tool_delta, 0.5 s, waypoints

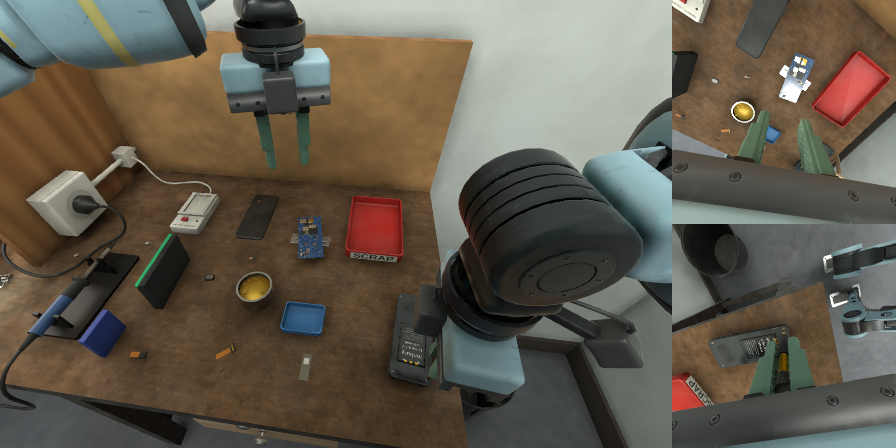R 115 332 120, -1 100 0, -22 -1 -97, 12. L -65 214 344, 0 100 0, 98 0 22, 32. Base. Head 8 45. Camera 410, 0 71 71, 100 0 0

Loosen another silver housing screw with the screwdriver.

R501500490500500460488 L500500500500500500500
